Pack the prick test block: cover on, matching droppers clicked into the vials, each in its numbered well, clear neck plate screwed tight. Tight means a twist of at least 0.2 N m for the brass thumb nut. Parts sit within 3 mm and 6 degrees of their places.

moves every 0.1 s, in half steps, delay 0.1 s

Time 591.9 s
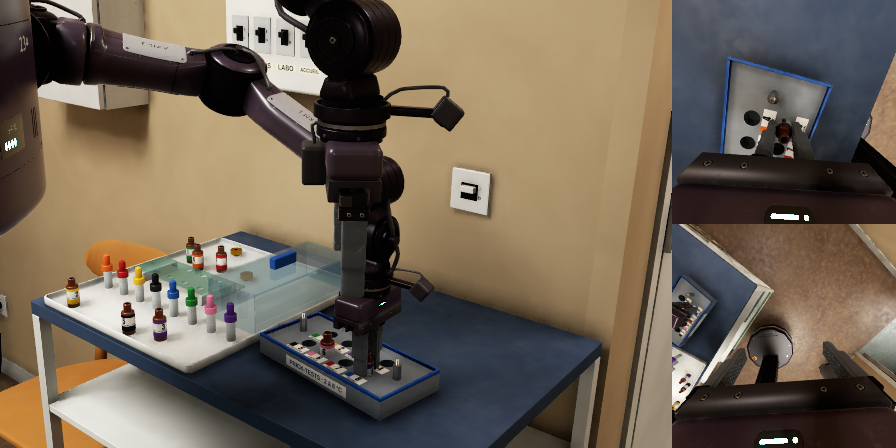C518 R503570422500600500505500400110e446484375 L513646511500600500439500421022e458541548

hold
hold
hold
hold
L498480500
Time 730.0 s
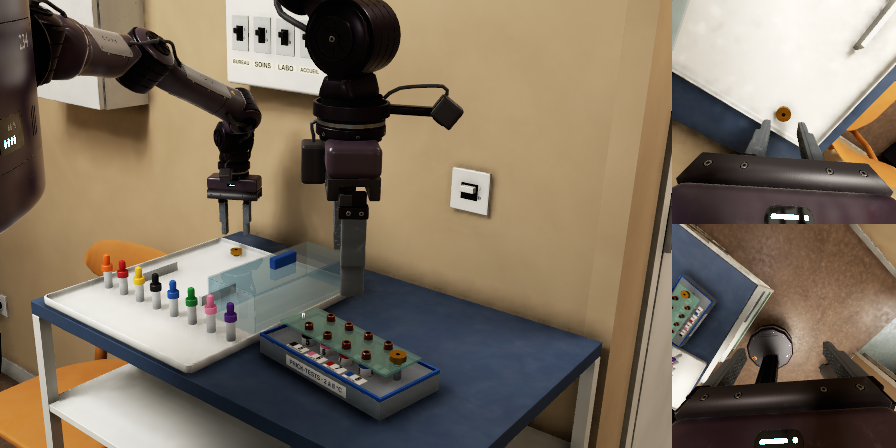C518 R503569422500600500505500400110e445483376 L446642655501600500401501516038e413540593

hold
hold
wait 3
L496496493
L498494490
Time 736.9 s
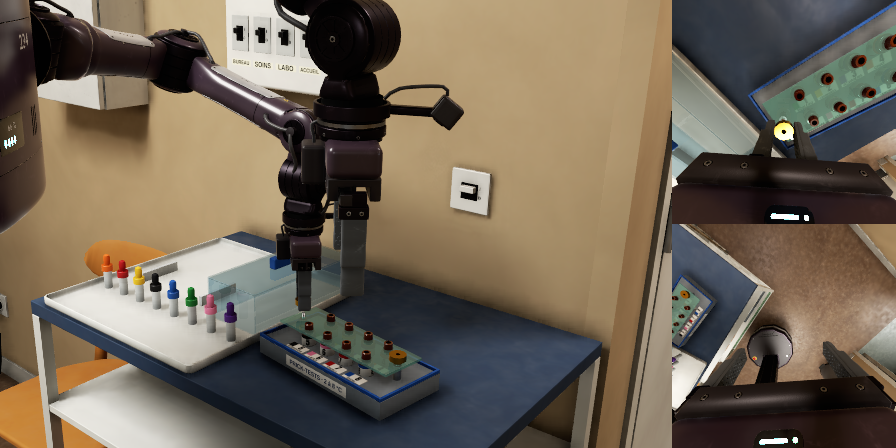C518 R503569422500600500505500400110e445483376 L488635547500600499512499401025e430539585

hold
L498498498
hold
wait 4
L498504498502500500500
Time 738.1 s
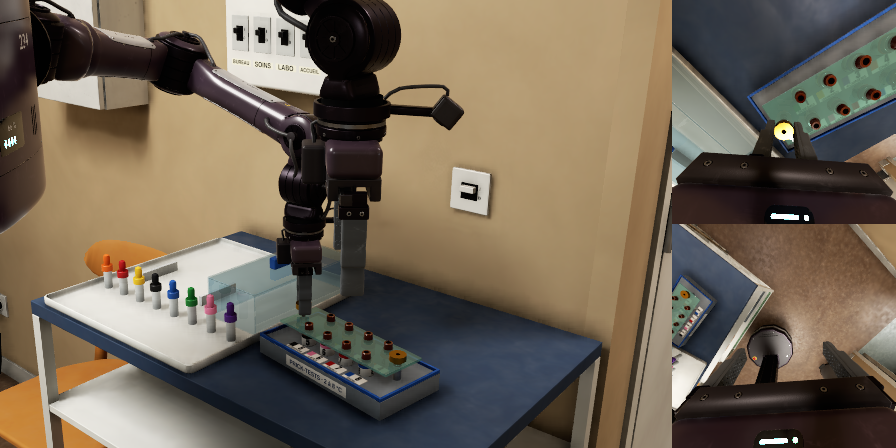C518 R503569422500600500505500400110e445483376 L488638547500600500512500401025e430540584

L498508498
hold
hold
hold
L498500498500546502500
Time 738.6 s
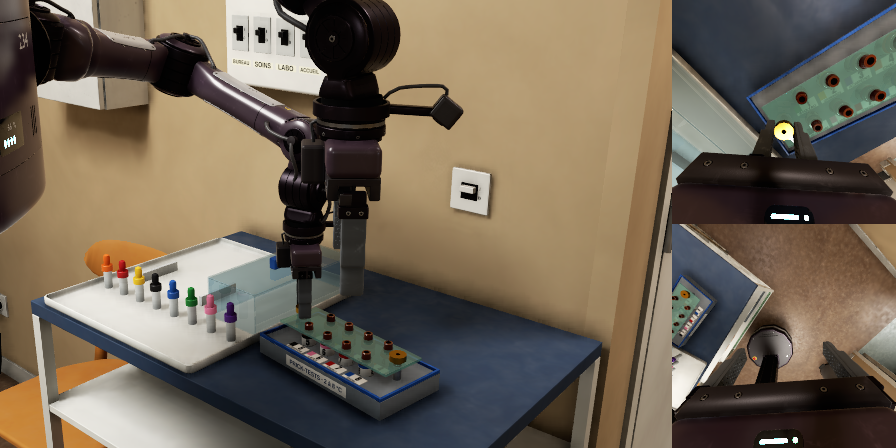C518 R503569422500600500505500400110e445483376 L488639547500600500513500401025e430541584

L497500497500594502500
L497500497500610500500e511486495
L497500497500608500500
L497500497500608500500
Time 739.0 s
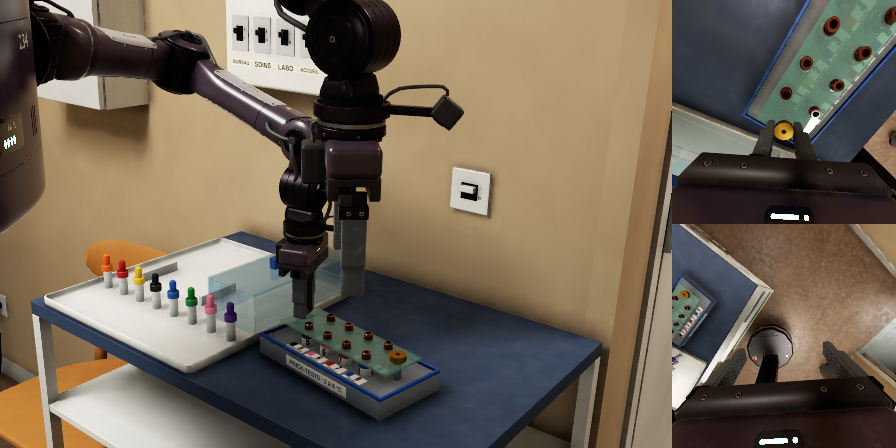C518 R503569422500600500505500400110e445483376 L488639547500600501441500419025e432538583

L497500497500610500500
L497500497500610500500e513484493
L497500497500610502500
L495500497500610502500
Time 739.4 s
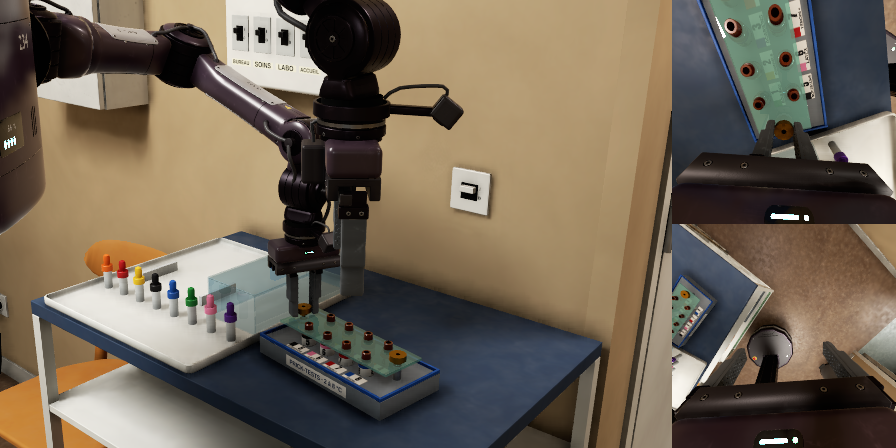C518 R503569422500600500505500400110e445483376 L488639547500600500402500480025e433535583

L495500497500610500500
L495500497500608500500e511484493
L495500497500608502500
L495500497500610502500
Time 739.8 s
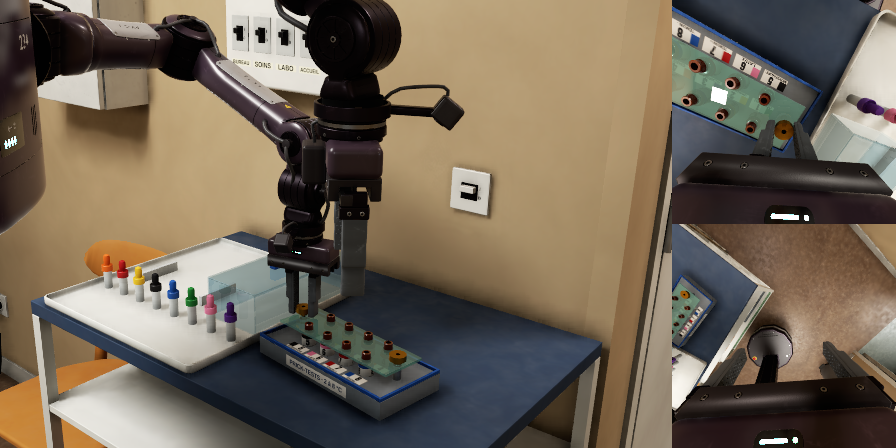C518 R503569422500600500505500400110e445483376 L488639547500600501419500559025e434531582

L495500497500610502500
L495500497500610502500e514480489
L496500499500608502500
L496500499500610502500
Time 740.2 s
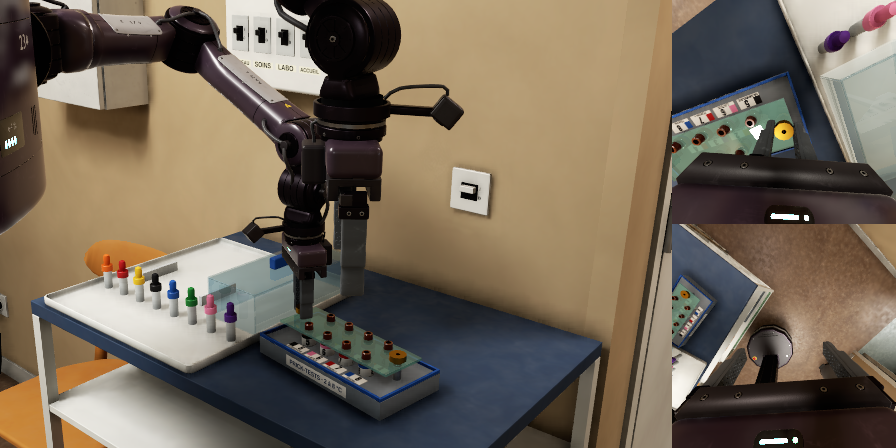C518 R503569422500600500505500400110e445483376 L488639547500600501489499599025e436528581

L496500499500610500500e507498494
L496500499500608500500
L496500499500608500500e505502497
L498500498500610502500
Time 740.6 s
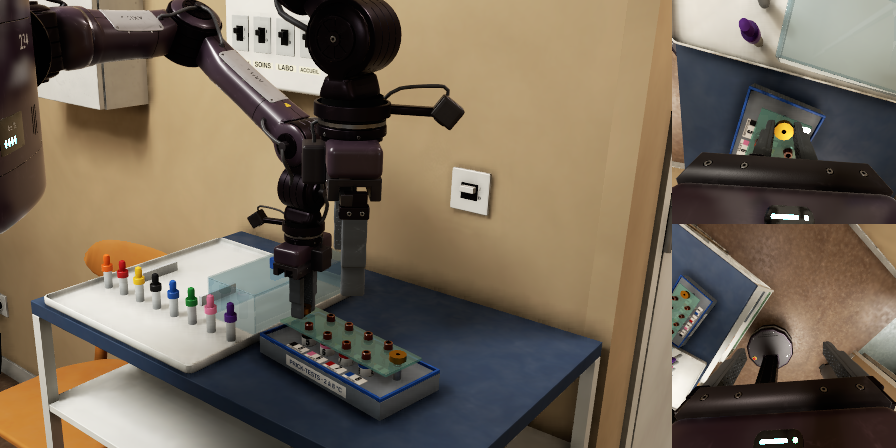C518 R503569422500600500505500400110e445483376 L488639547500600501566499575025e436526581

L498500498500610502500e509504494
L498500498500608500500
L498500498500600500500
L498500498500564502500
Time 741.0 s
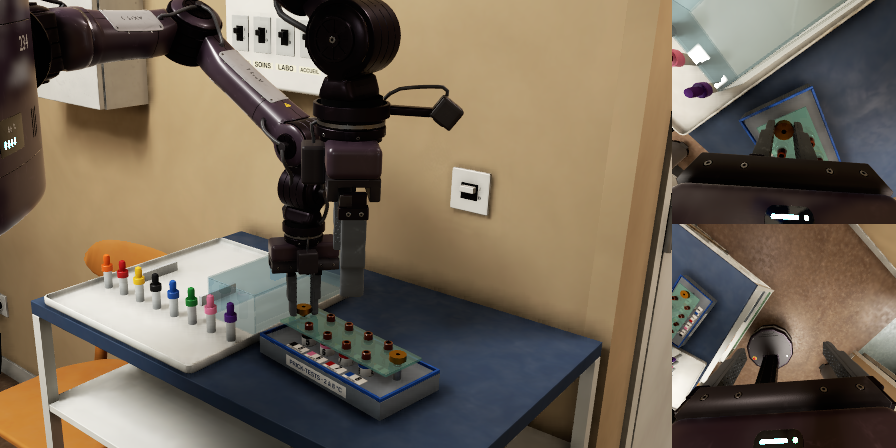C518 R503569422500600500505500400110e445483376 L488639548501600501600500493025e437525580

hold
hold
hold
L498500498500500500510
L498500498500500500509
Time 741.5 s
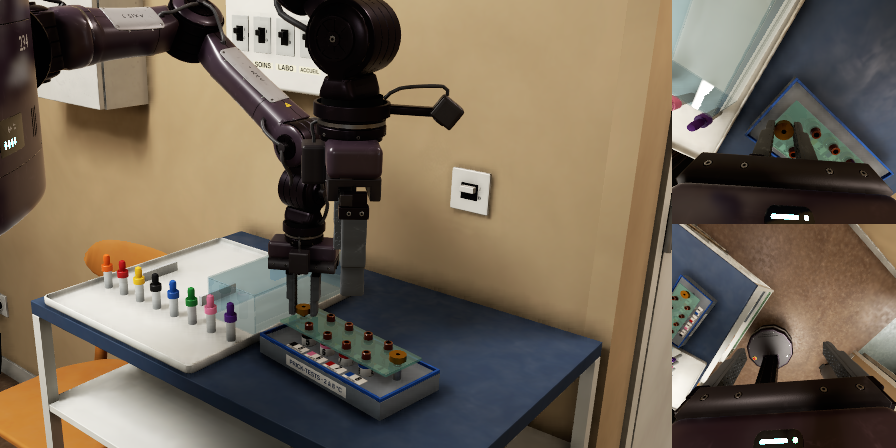C518 R503569422500600500505500400110e445483376 L488639548500600501599500483025e437525580

hold
hold
hold
hold
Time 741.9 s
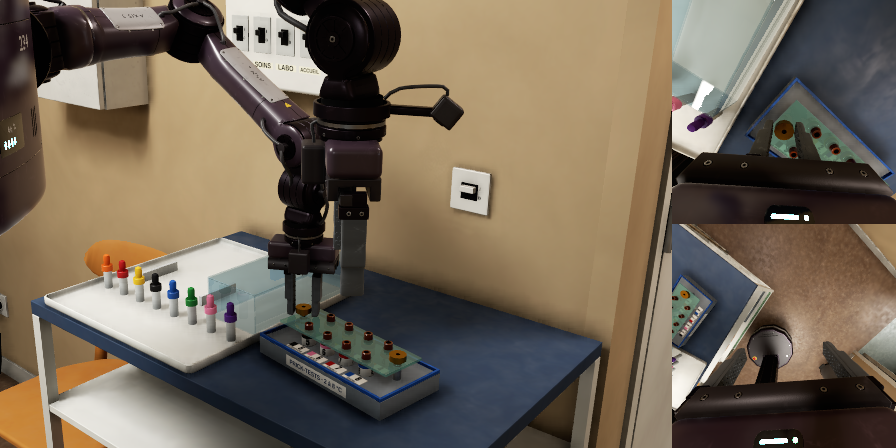C518 R503569422500600500505500400110e445483376 L488639547500600501598500483034e438525580

L498496498500476500500
L498496498500434500500
L498498498500406500500
L498498498500398498500
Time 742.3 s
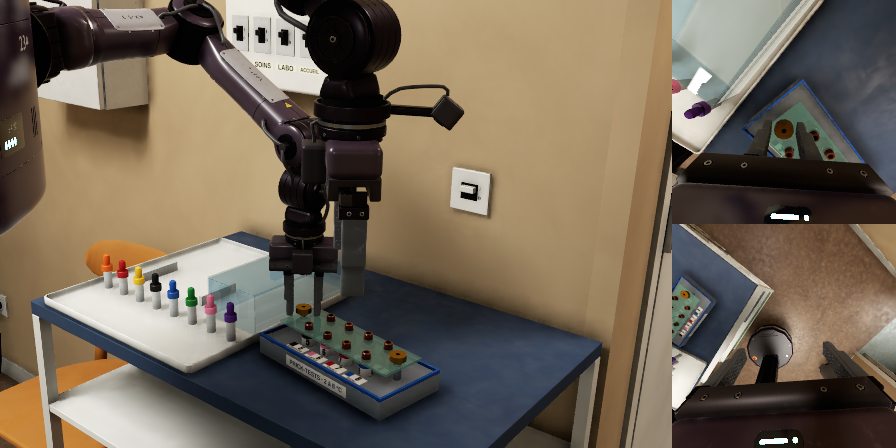C518 R503569422500600500505500400110e445483376 L488639547500600500597500525034e436527581

L498500498500398500500
L498500498500396500500
L498498498502398500500
L498498498502398500500
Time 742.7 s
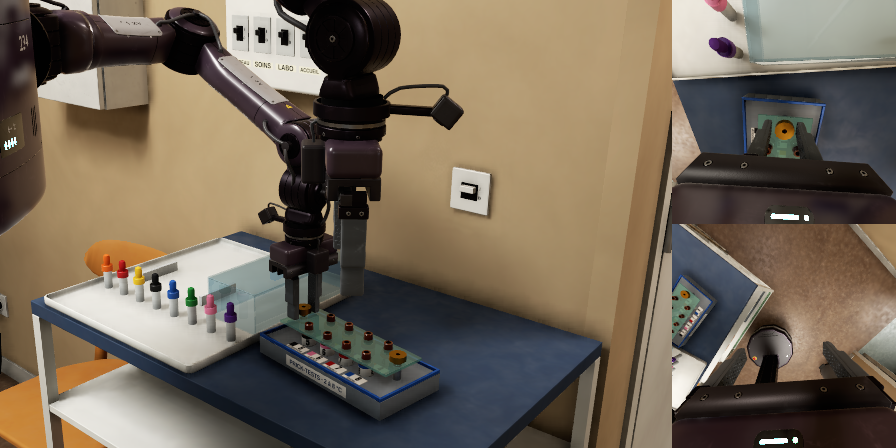C518 R503569422500600500505500400110e445483376 L488639547500600500550500586034e435532582

L498498500500398498500
L498498500500398498500e498508500
L498498498500398500500
L499498496500396500500
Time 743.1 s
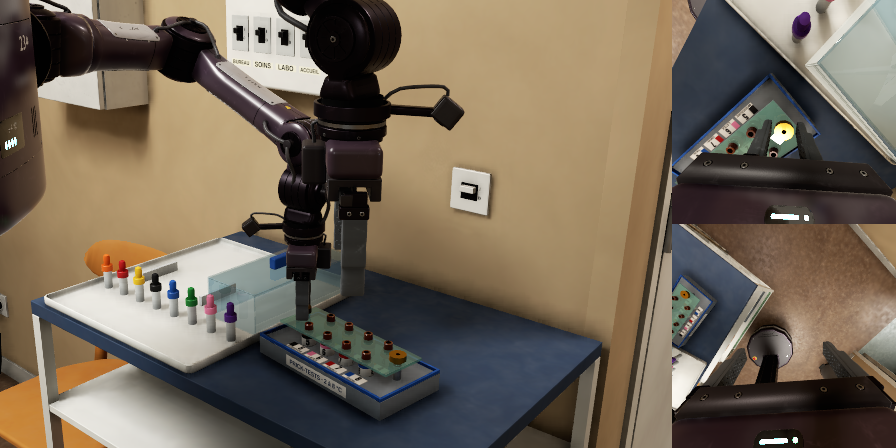C518 R503569422500600500505500400110e445483376 L488639547500600500485500599034e433534583

L498500498500396500500
L498498498502398500500
L498498498502398500500
L496498499500398500500
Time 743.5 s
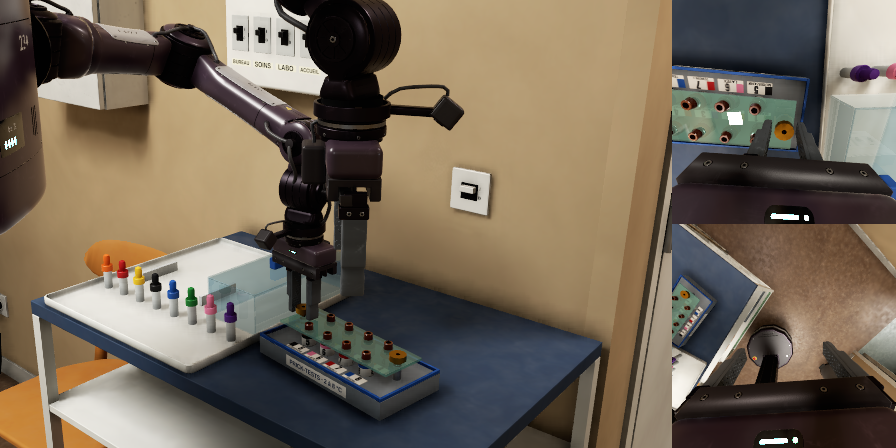C518 R503569422500600500505500400110e445483376 L488639547500600501419499559034e432538583

L498498500500398498500e502508498
L498498500500398498500
L498498498500398500500
L496500499500396500500
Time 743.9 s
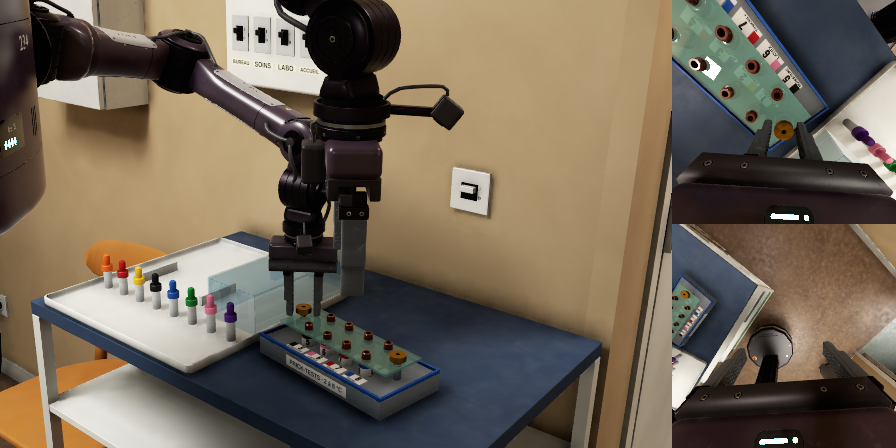C518 R503569422500600500505500400110e445483376 L488639547500600500401500484034e431540584

L500498498500398500500
L498498498500398500500
L498498498500398500500e503508495
L498498498500398500500
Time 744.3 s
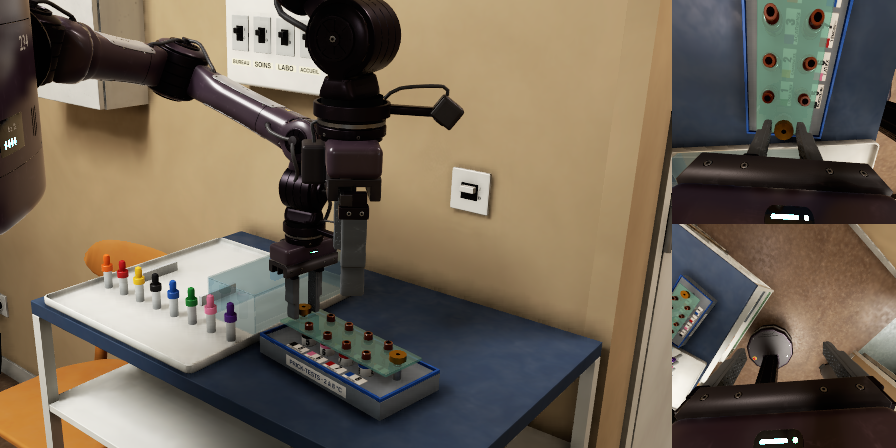C518 R503569422500600500505500400110e445483376 L488639547500600500441500419034e430543584

L498498498500398500500
L498500498500398500500
L498498498502398500500
L498498498502396500500e505508495
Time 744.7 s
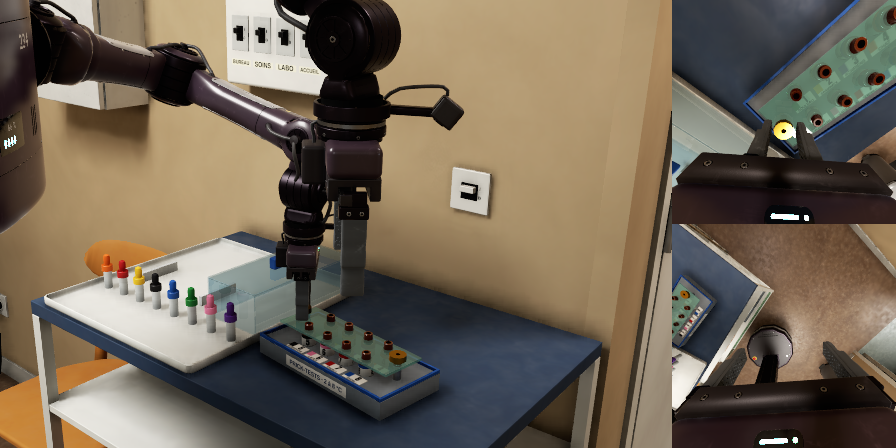C518 R503569422500600500505500400110e445483376 L488639547500600500516500401034e429546583

L498498500500420498500
L498498498500462498500
hold
hold
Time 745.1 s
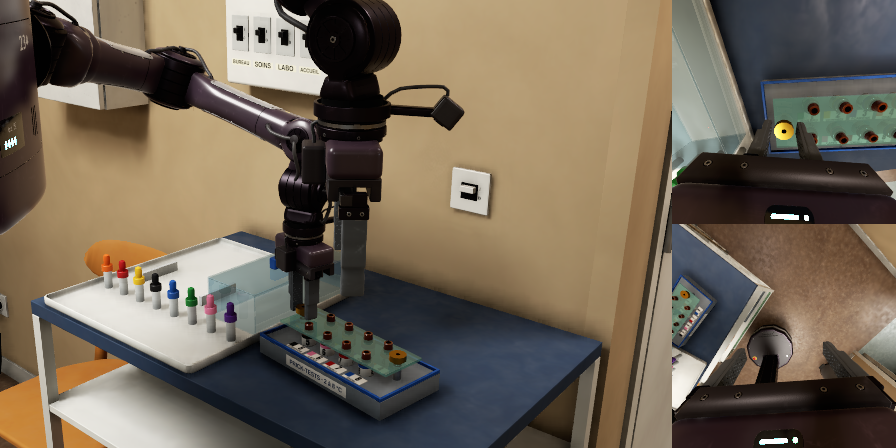C518 R503569422500600500505500400110e445483376 L488639547500600501559500419034e428546584

L498498498500502500466
hold
hold
hold
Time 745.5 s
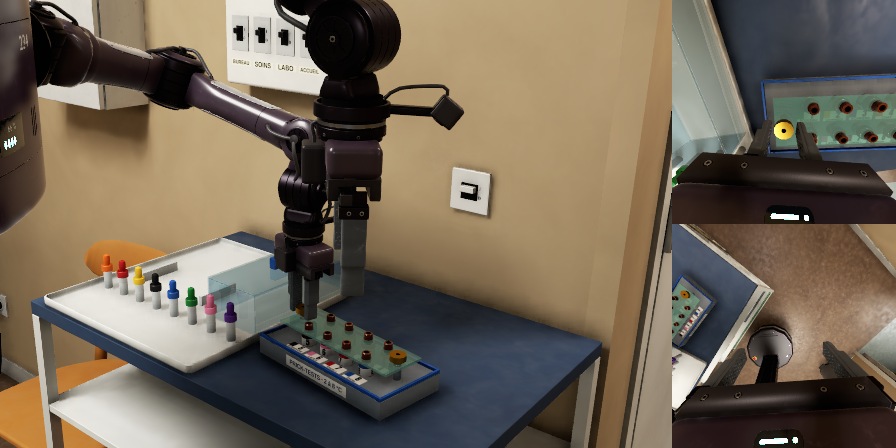C518 R503569422500600500505500400110e445483376 L488639547500600501558501419026e428546584

hold
hold
L498498498500524500500
L498498498500564500500
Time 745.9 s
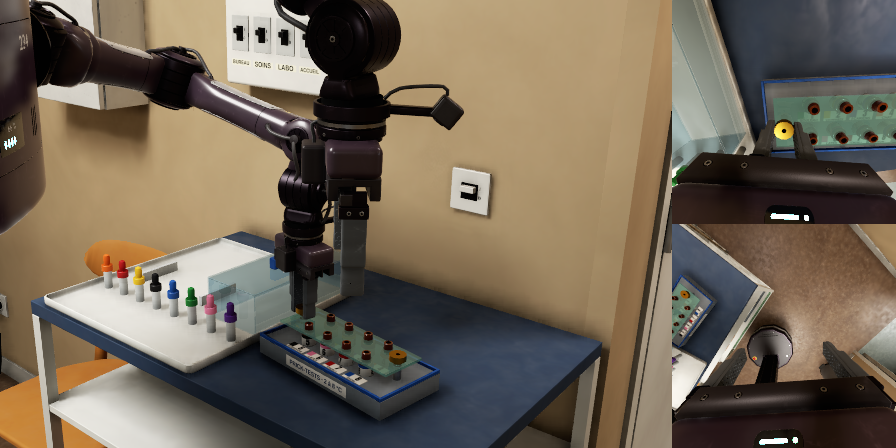C518 R503569422500600500505500400110e445483376 L488639547500600501552501415025e428546584

L498498498500592500500
L500498498500602500500
L500498498500604502500e513486495
L500498498500602502500
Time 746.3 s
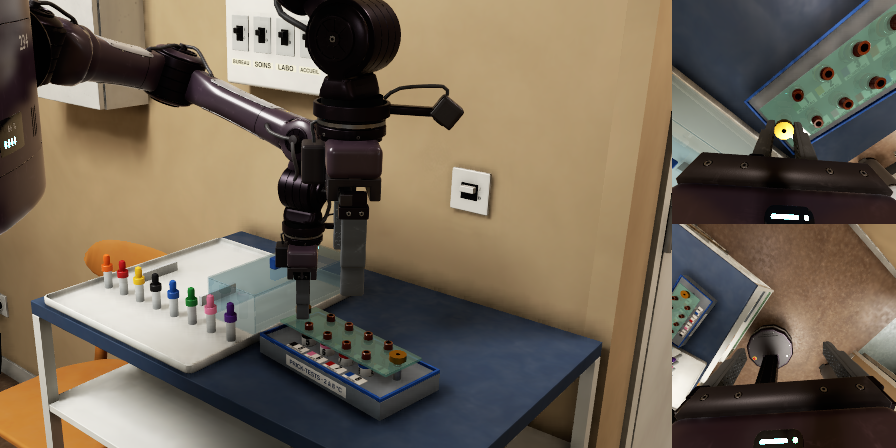C518 R503569422500600500505500400110e445483376 L488639547500600501471501404025e429544584

L500498498500602500500
L499498496500604500500
L499498496500602500500
L497498497498602500500e511486495
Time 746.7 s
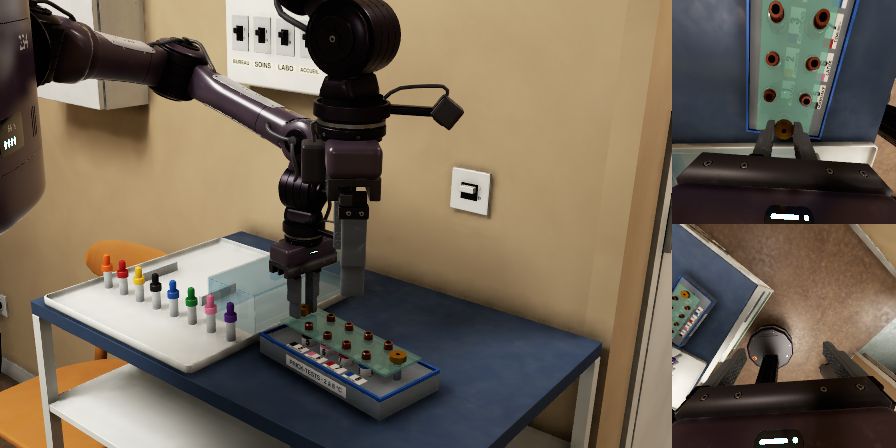C518 R503569423500600500505500400110e445483376 L488639548500600501412500453025e430542584

L497498497498602500500
L497498497500604500500
L497498497500604500500
L497498497500602500500
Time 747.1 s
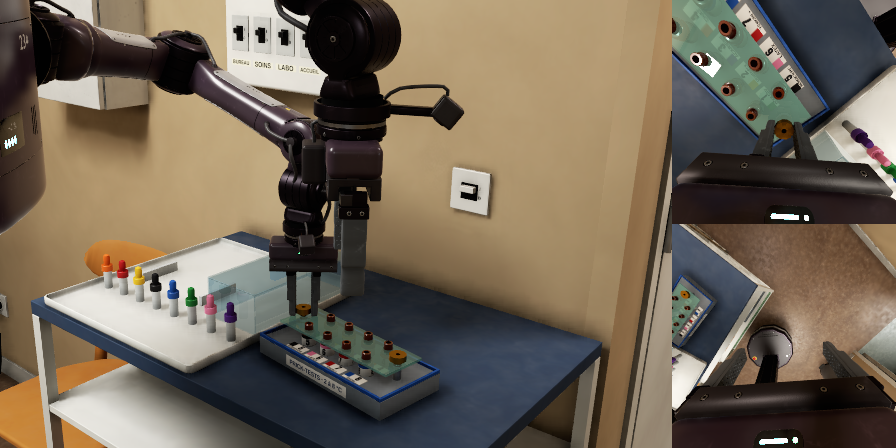C518 R503569423500600500505500400110e445483376 L488639548500600500404500529025e431539584

L497498497500602500500e515486493
L497498497500602502500
L497498497500604502500
L497498497500604500500
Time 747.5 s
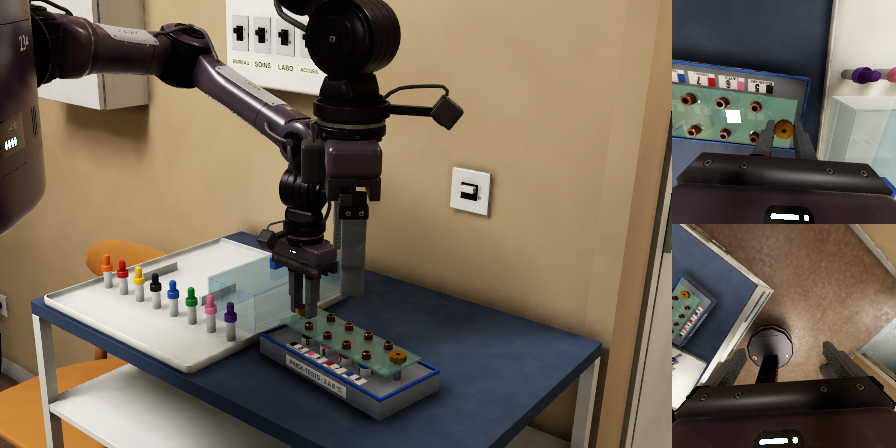C518 R503569422500600500505500400110e445483376 L488639547500600500453500588025e433536583

L497498497500602500500
L495498497500602500500e511484493
L495498497500602500500
L495498497500604500500
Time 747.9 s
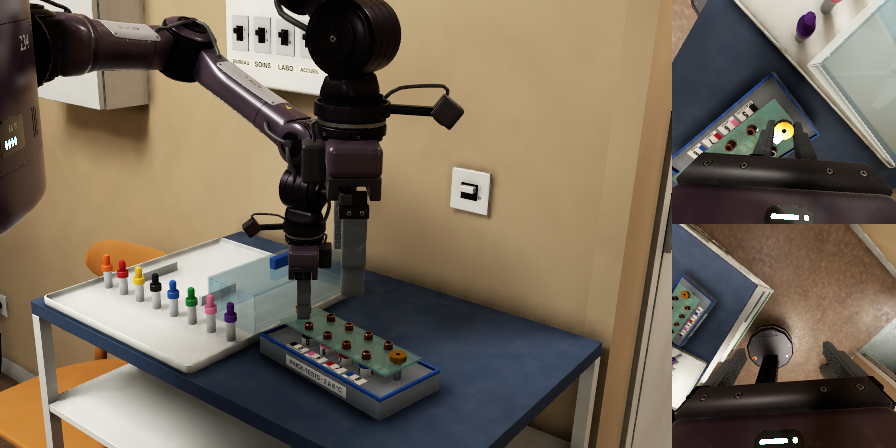C518 R503569422500600500505500400110e445483376 L488639547500600500529500596025e434533583

L495498497500602500500
L496500499500602500500
L496498499500604502500e516482488
L496498499500604502500
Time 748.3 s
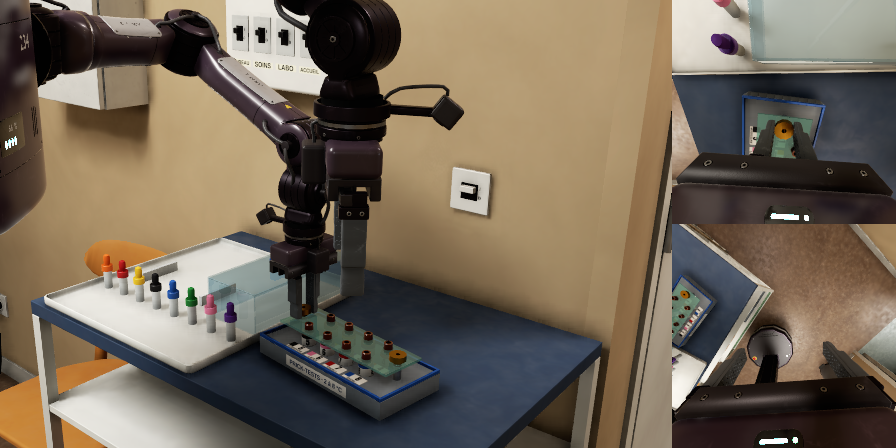C518 R503569422500600500505500400110e445483376 L488639547500600500583500555025e435530582

L498498498500602500500
L498498498500602500500
L498498498500580500500
L498498498500538500500
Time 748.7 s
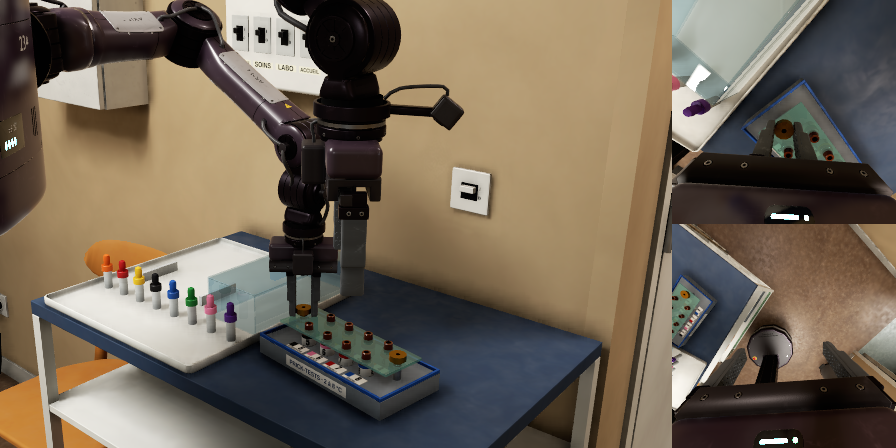C518 R503569422500600500505500400110e445483376 L488639547500600500599500484025e437527581

hold
hold
L498498498500500500510
L498498498500500500509
hold
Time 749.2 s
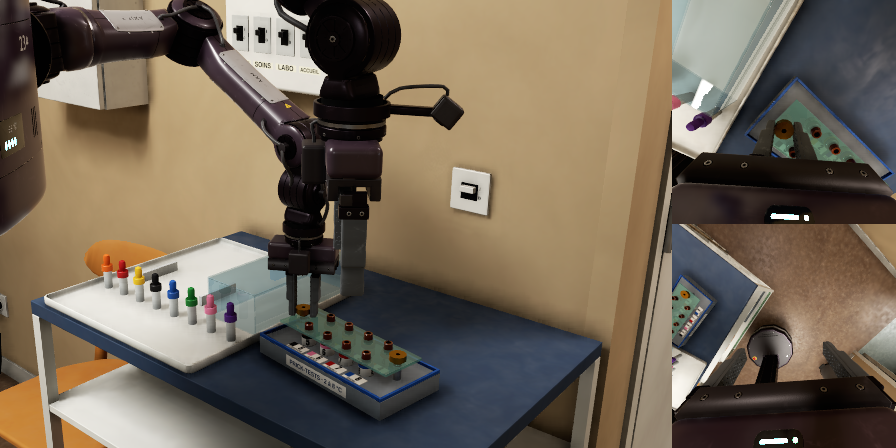C518 R503569422500600500505500400110e445483376 L488639547500600500599500483030e437526581

hold
L498500498500492500500
L498500500500456500500e505504497
L498498500502418500500
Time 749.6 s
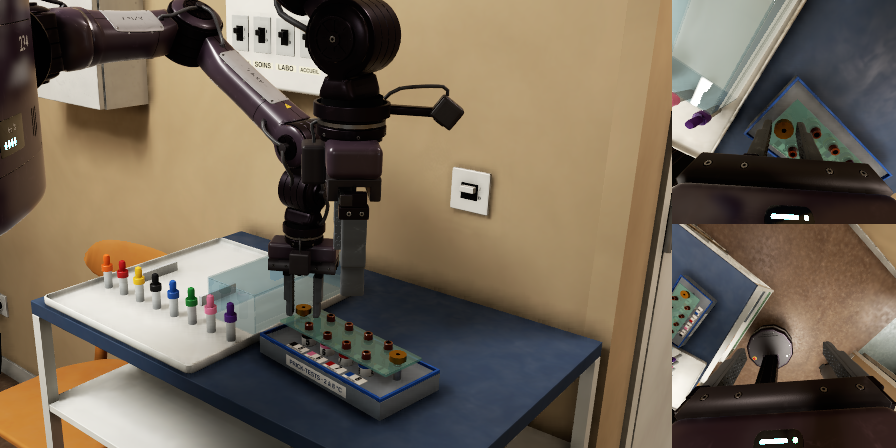C518 R503569422500600500505500400110e445483376 L488640547500600500600500498034e437527581

L498498498502400500500
L496498499500398500500
L498498500500398498500
L498498500500398498500
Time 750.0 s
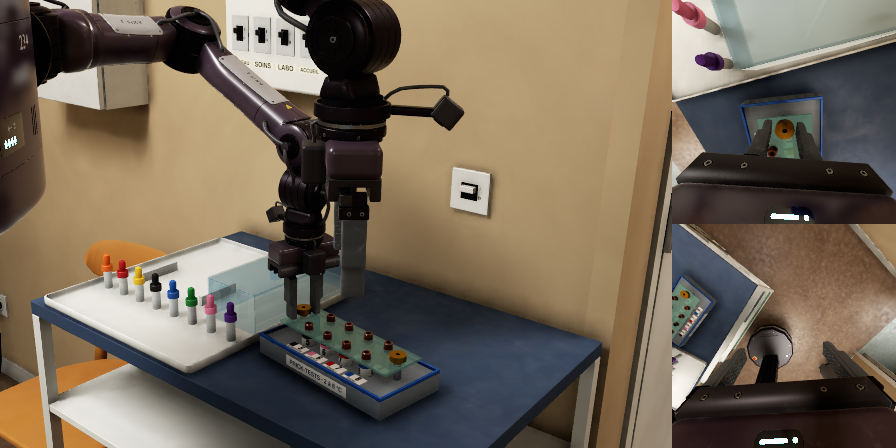C518 R503569422500600500505500400110e445483376 L488640547500600500573500568034e435531582

L498498498500398500500e502514498
L498498498500398500500
L500498498500398500500
L498500500500396500500
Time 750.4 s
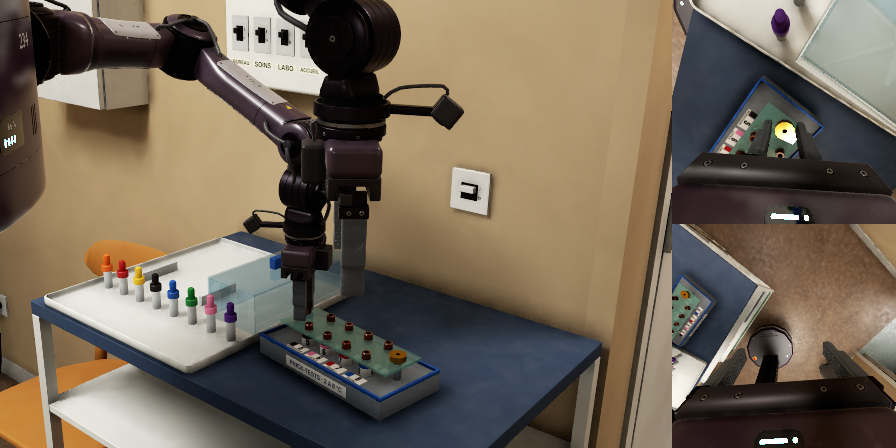C518 R503569422500600500505500400110e446483376 L488640547499600500504500600034e434534583

L498498498502396498500
L496498499502398500500e502510498
L498498498500398500500
L500498498500398498500
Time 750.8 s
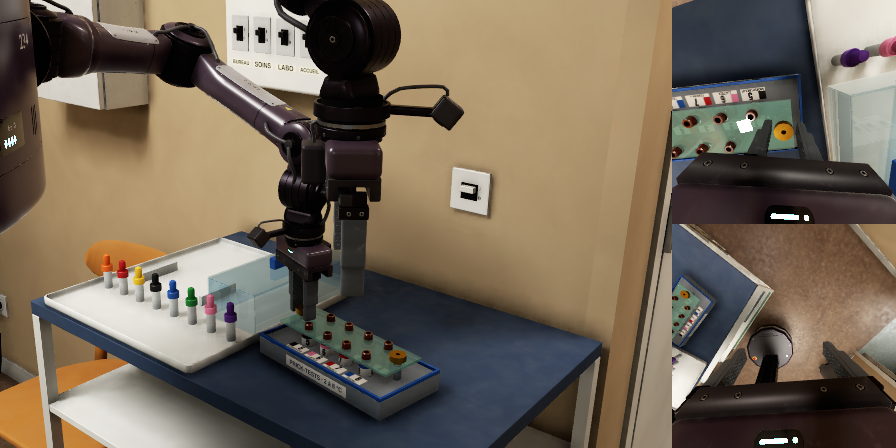C518 R503569422500600500505500400110e445483376 L488639547500600500432500573034e432537583

L498498498500398500500
L498498498500398500500
L498498498500398500500e502508498
L496498501500398500500
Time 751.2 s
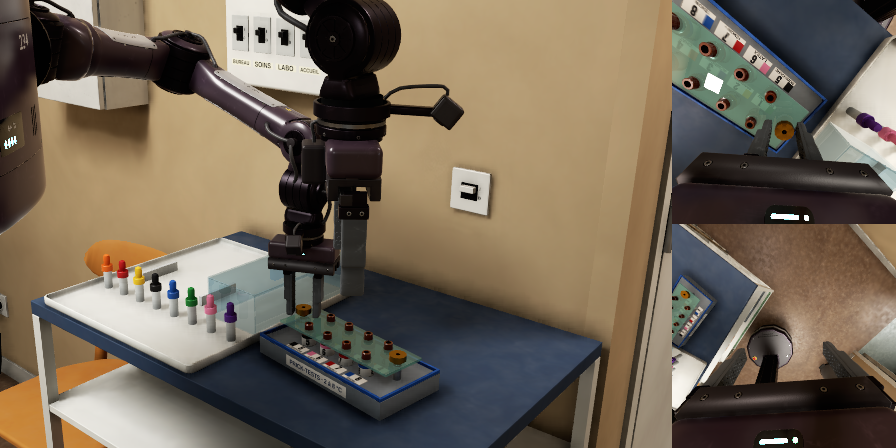C518 R503569422500600500505500400110e445483376 L488639547500600500400500494034e431540584

L498498500502398500500
L498500498500398500500
L497498497500398500500
L498498498500396500500
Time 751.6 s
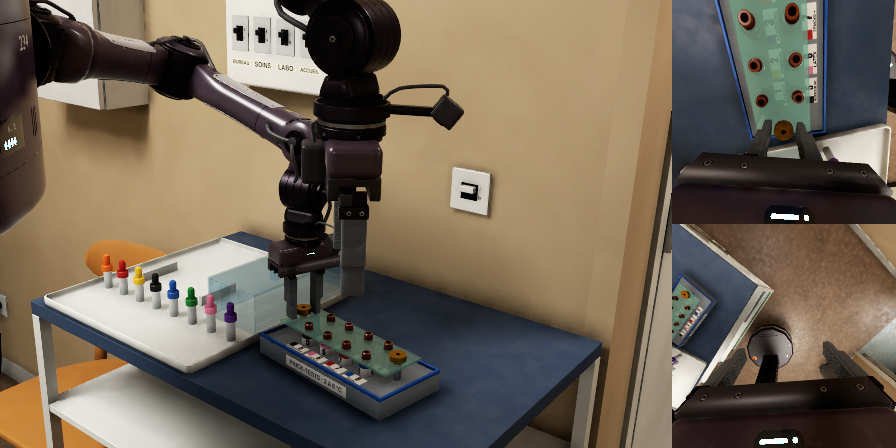C518 R503569422500600500505500400110e445483376 L488639547500600500427500432034e430543584

L500498498500398498500e503508495
L498498500502398500500
L498498498500398500500
L495500497500398500500
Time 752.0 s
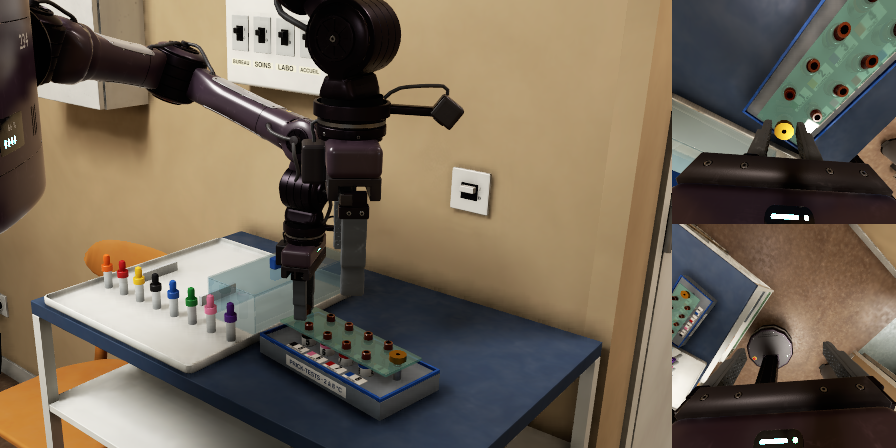C518 R503569422500600500505500400110e445483376 L488639547500600500496500400034e429545584

L498498498500396498500
L498498498500404498500e502508498
L496498501500442500500
L500498498500480500500
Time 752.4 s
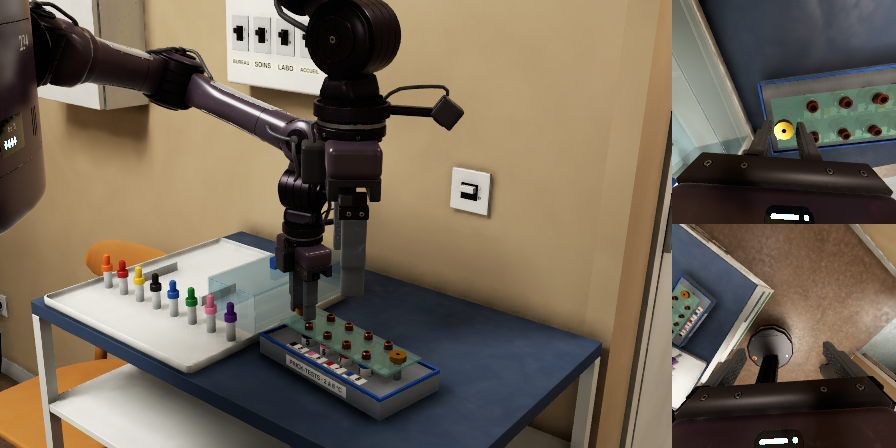C518 R503569422500600500505500400110e445483376 L488639547500600500557500418034e428546584

L498498498
L498498498500500500466
hold
hold
hold
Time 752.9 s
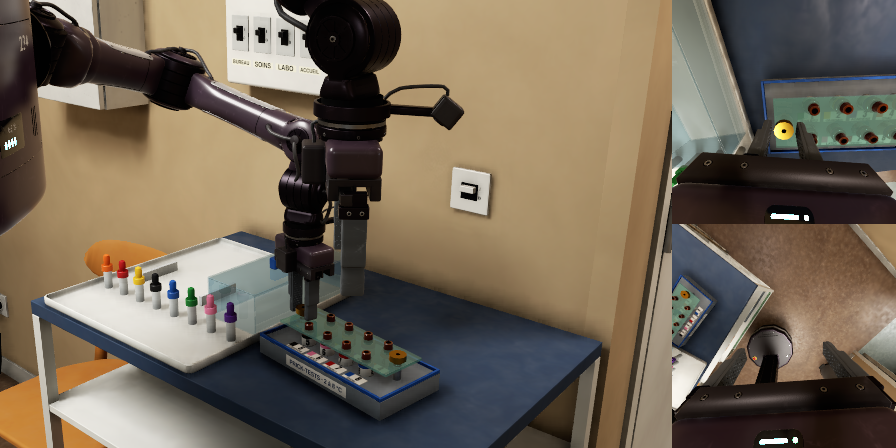C518 R503569422500600500505500400110e445483376 L488639547500600500558500419034e428547584

hold
hold
L498498498500508500500
L498498498500544500500
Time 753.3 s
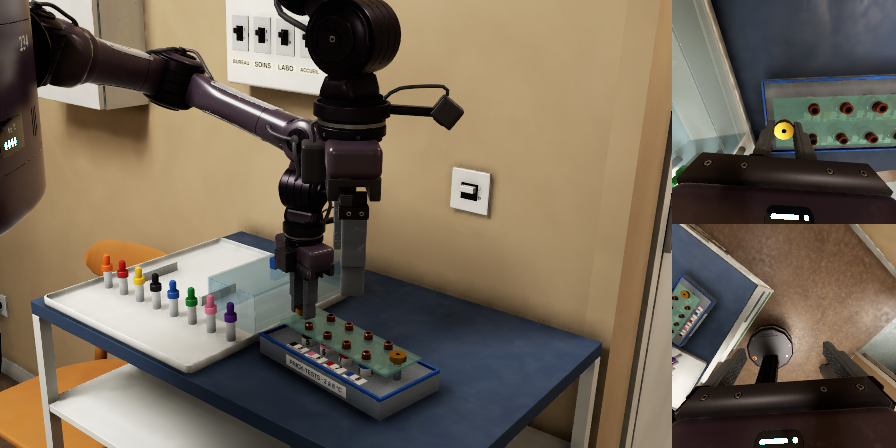C518 R503569422500600500505500400110e445483376 L488639547500600500556500417025e428546584

L498498498500582500500
L498498498500600500500
L498498498500602500500e511488495
L498498498500602500500
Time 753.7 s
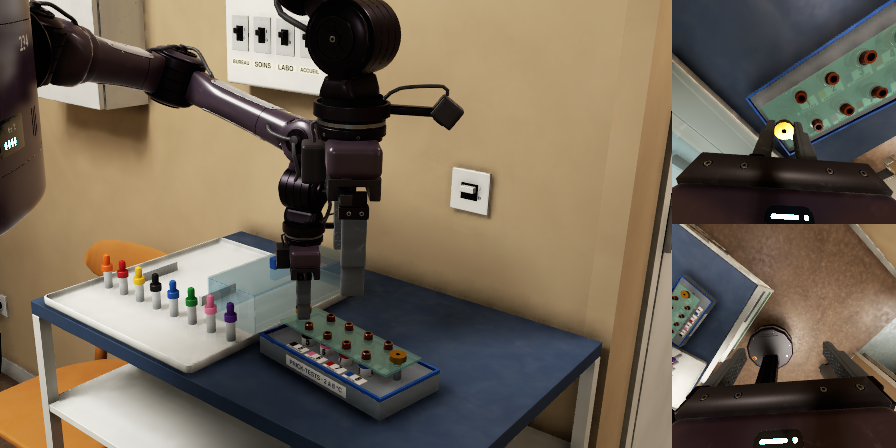C518 R503569422500600500505500400110e445483376 L488639547500600500490500400025e429544584

L498498498500604500500
L498498498500602500500
L497498497500602500500e511488495
L497498497500602502500
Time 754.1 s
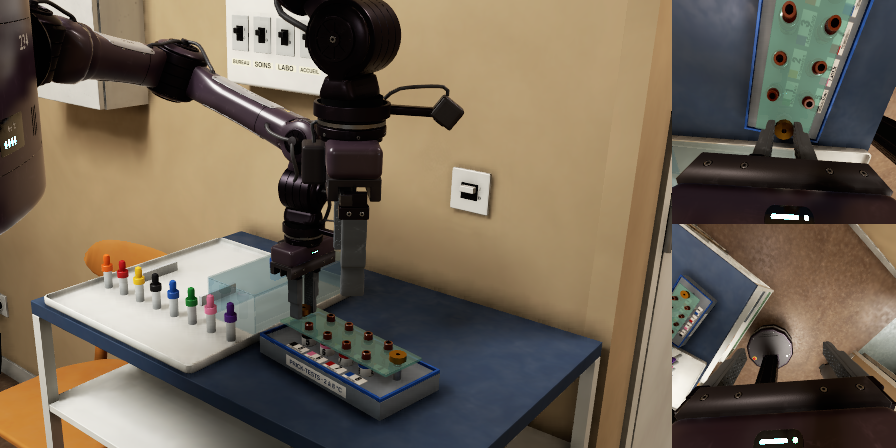C518 R503569422500600500505500400110e445483376 L488640547500600500423500436025e430542584

L497498497500602502500
L497498497500604500500
L497500497500604500500e511484495
L498498498500602500500
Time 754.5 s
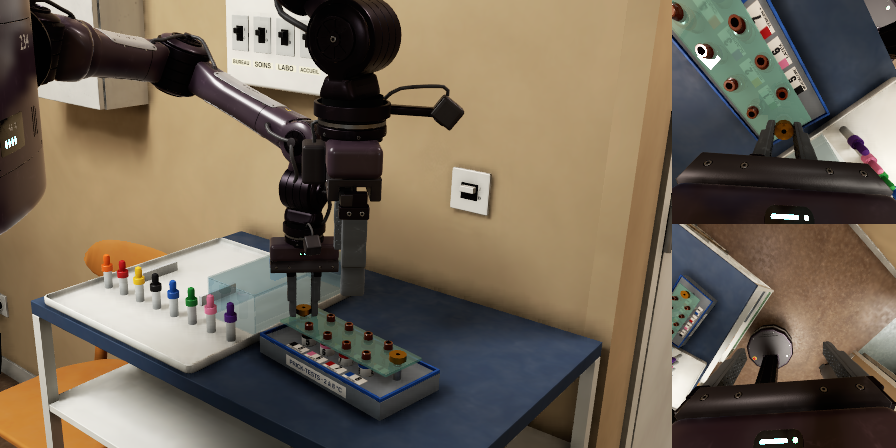C518 R503569422500600500505500400110e445483376 L488640547500600500401500510024e431539584

L498498498500602500500
L498498498500602500500
L498498498500602500500
L498498498500602500500
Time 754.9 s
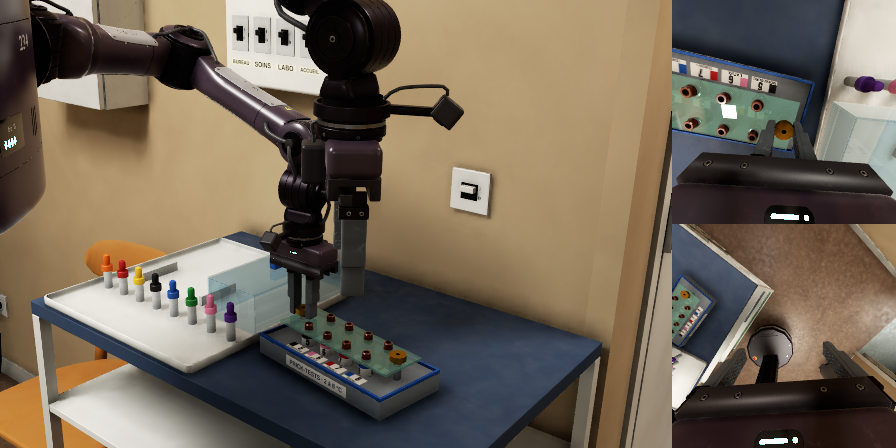C518 R503569422500600500505500400110e445483376 L488640547500600500444500583024e432537583

L498500498500604502500e516482490
L498498498500604502500
L498498498500602500500
L498498498500602500500
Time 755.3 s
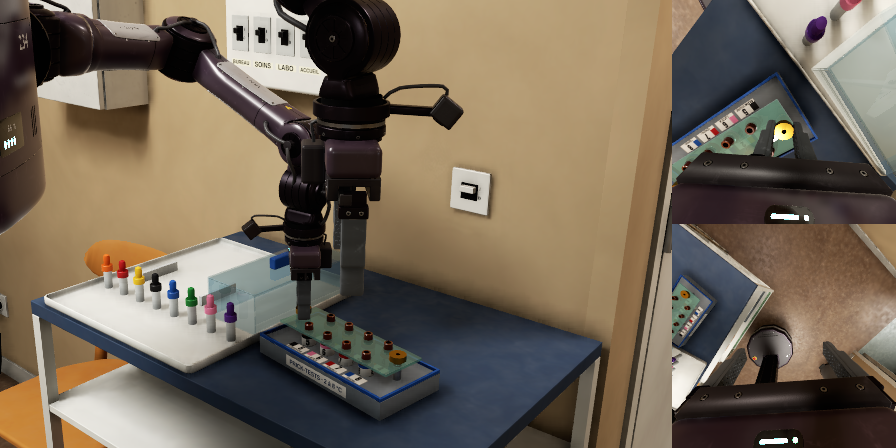C518 R503569422500600500505500400110e445483376 L488640547500600500510500600024e434533583

L498498498500602500500
L498500498500604500500
L497500497500604500500
L497498497500602500500e518480488
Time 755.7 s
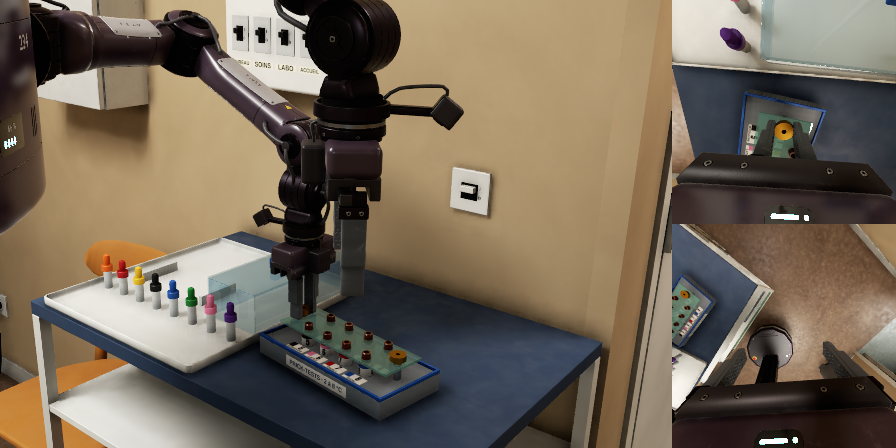C518 R503569422500600500505500400110e445483376 L488640547500600500577500563024e435531582

L497498497500602500500
L497498497500602500500
L497498497500596500500
L497498497500560500500
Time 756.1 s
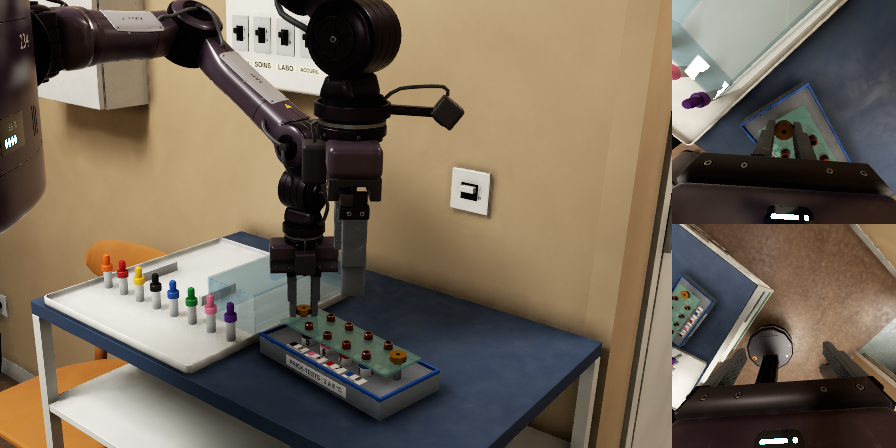C518 R503569422500600500505500400110e445483376 L488640547500600500600500493024e437526581

hold
hold
hold
L497498497500500502510
hold
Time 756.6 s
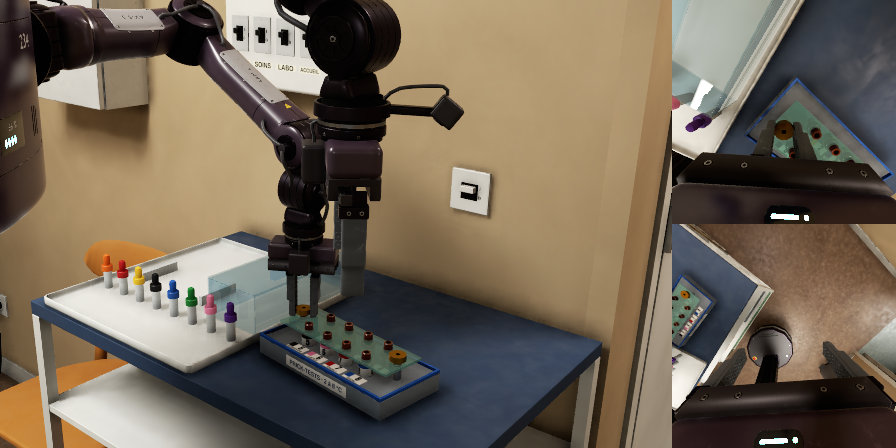C518 R503569423500600500505500400110e445483376 L488640547500600500599500483024e437526580

hold
hold
hold
hold
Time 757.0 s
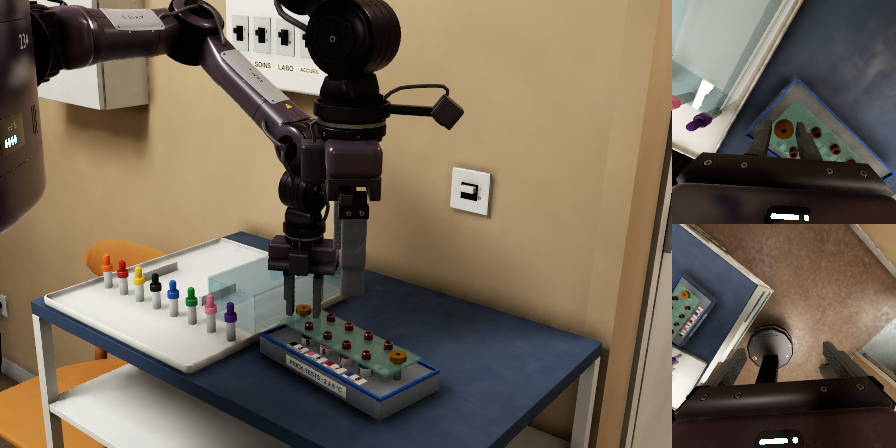C518 R503569422500600500505500400110e445483376 L488640547500600500599500483034e437526580

L498500500500476500500
L498500500500434498500
L496498501502406498500
L498498498500398500500
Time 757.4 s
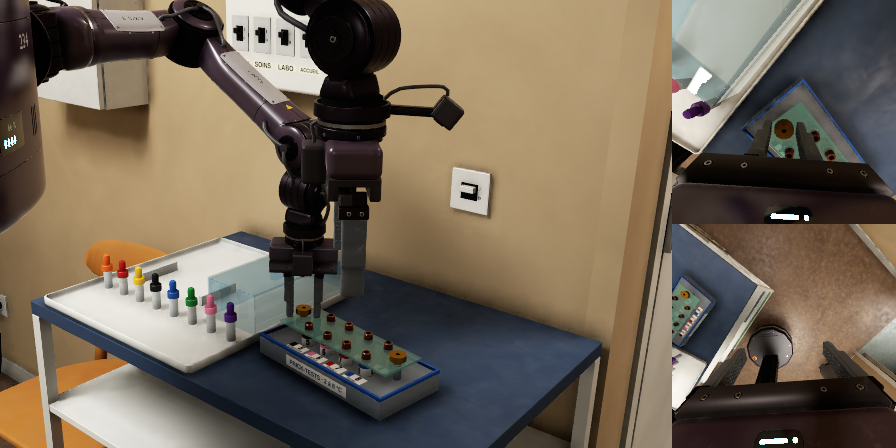C518 R503569422500600500505500400110e445483376 L488640547500600500599500516034e436528581

L498498500500398500500
L498498500500398500500e498510500
L498498498500398500500
L498498498502398500500
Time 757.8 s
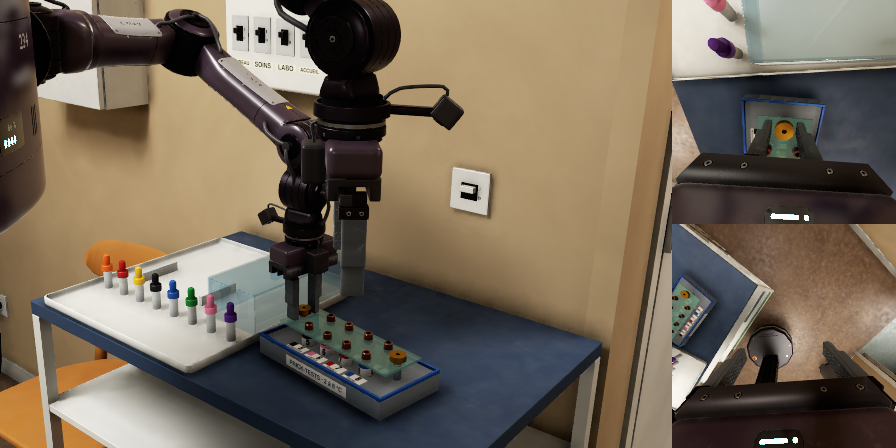C518 R503569422500600500505500400110e445483376 L488640547500600500559500581034e435532582

L498498498502396500500
L498498498500396498500
L498500498500398498500
L498500498500398500500
